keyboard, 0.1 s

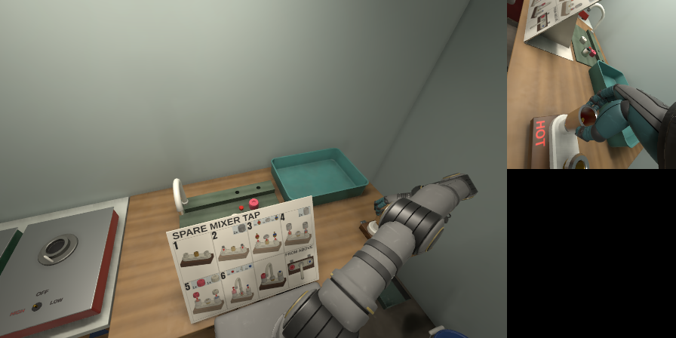R 467 625 438, 0 100 -1, -87 0 50, 37, tips 13 15 105, 20 64 105, 6 64 105. Base. Camera 759, 0 68 73, 100 0 0

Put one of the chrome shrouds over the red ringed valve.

> f2 x15
